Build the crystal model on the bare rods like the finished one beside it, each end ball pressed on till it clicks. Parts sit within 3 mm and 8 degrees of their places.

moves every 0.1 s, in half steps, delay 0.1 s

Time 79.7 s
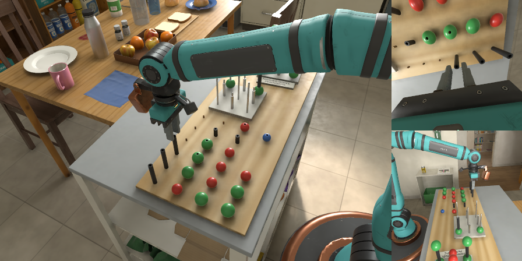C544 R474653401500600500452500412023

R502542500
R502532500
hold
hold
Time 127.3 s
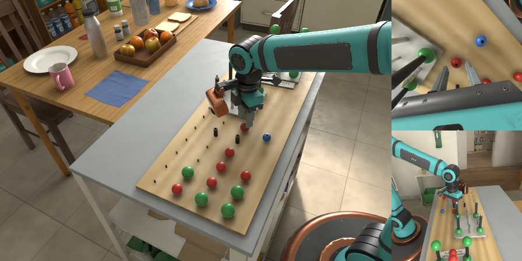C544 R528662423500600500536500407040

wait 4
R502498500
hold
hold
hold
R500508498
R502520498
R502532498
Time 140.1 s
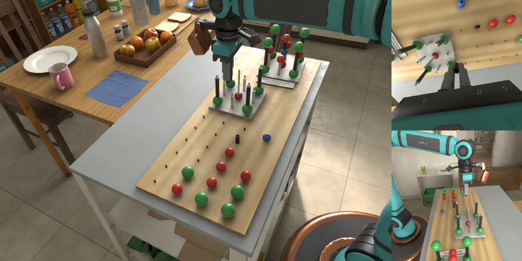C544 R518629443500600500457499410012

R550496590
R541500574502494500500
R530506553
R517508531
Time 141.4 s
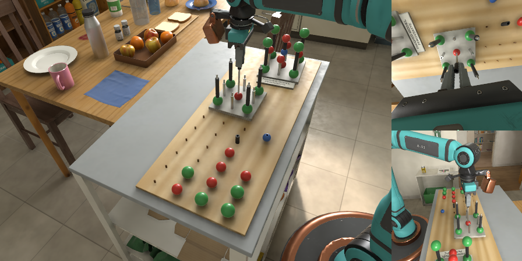C544 R527634459500600500460500408012

R500572496
R500588496
R502592496
R502584498
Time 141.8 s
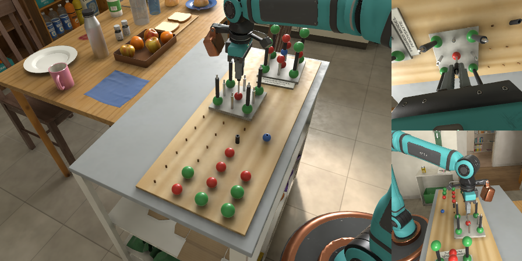C544 R527648459500600500460500408012

R502564498
R500542498
R500522496
hold
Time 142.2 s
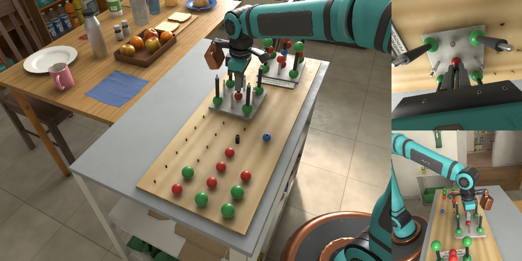C544 R527657459500600500460500408012

R502500498
R502498498
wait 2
R500498498500500500511
hold
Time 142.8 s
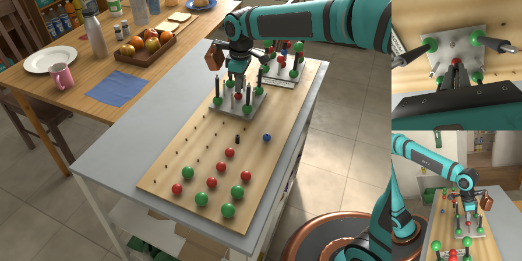C544 R527657459500600500460500408015

hold
hold
R502488498
R502470498
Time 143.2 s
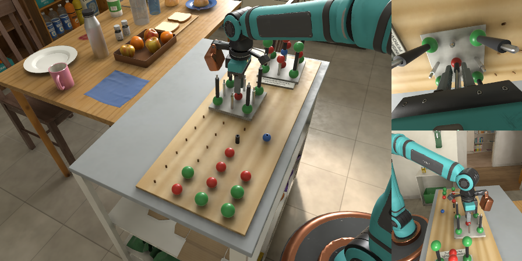C544 R527657459500600500460500408023

R502442498
R500412498
R504390490
R509380476
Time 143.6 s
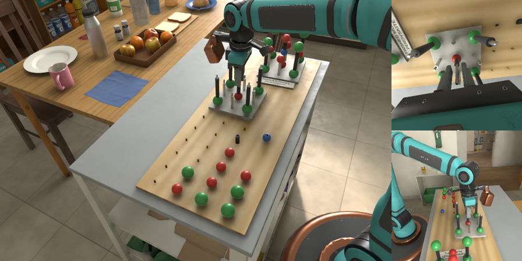C544 R527645459500600500460500408023

R520394449500502500513
R530422417500504500500
R541456388500506500500
R546486370500508500500
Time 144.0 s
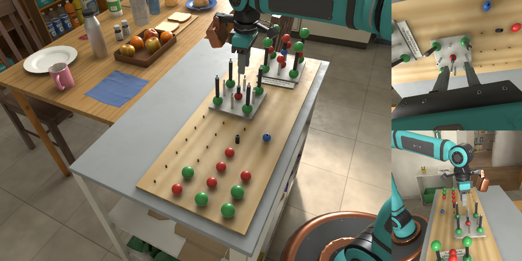C544 R531631448500600500459500409036

R548510366500510500500
R548530368500510500500
R546550376500508500500
R543570386
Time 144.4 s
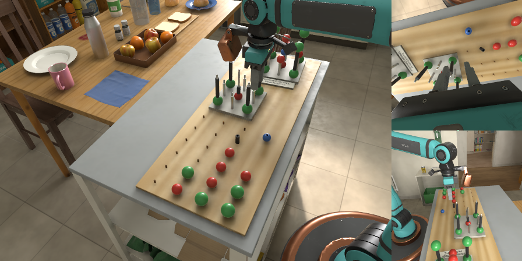C544 R538635426500600501454500411036

R536590404498504500500
R527604427
R520606451
R513596471500500500500
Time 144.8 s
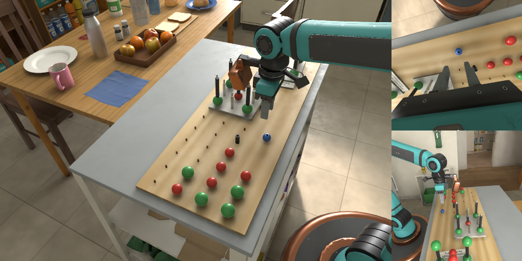C544 R543651412500600500452500412036

R507576484
R504554492
R502532496
hold
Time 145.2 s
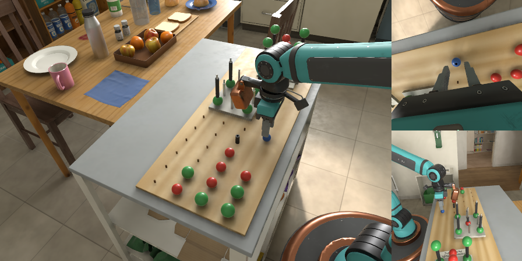C544 R544662410500600500452500412036

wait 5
R502500500
R502500502
hold
hold
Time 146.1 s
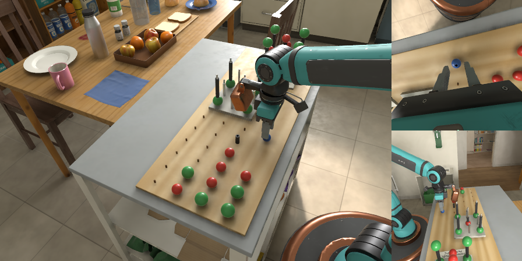C544 R544663411500600500452500412036

hold
R500508498
R500518498
R502530498
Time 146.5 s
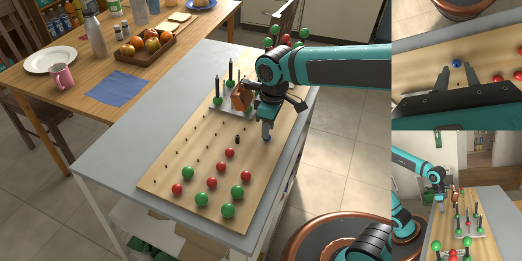C544 R544664411500600500452500412036

R502534500
R502528500
R500520500
R502510498
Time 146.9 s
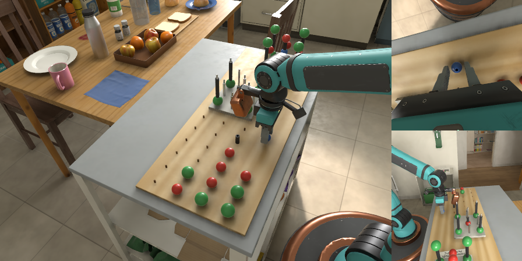C544 R544669411500600500452500412036

R502504498
hold
R500498500500500500478
hold
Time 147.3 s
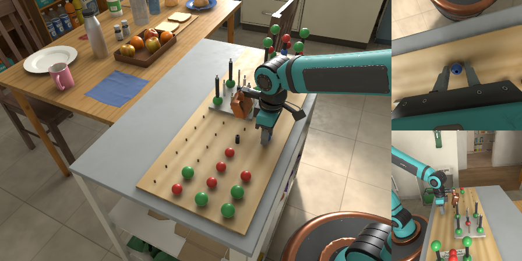C544 R544670411500600500452500412029

hold
R502498498
R502496498
R502482498
R502460500
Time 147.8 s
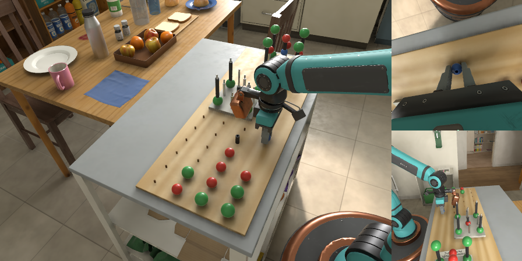C544 R544670411500600500452500412023

R500430502
R498404506
R495382516
R489372529
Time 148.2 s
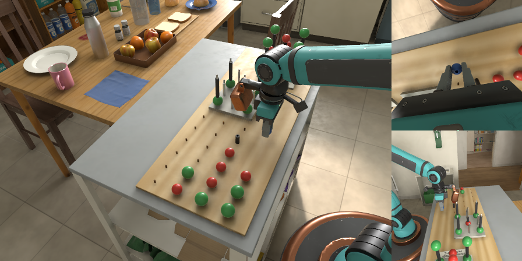C544 R543659411500600500452500412023

R482374551
R475384571
R466404592
R461424608
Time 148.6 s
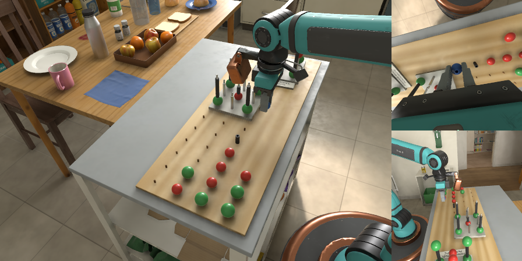C544 R540638420500600500452500412023

R458446620
R454464626
R456482626
R458494620
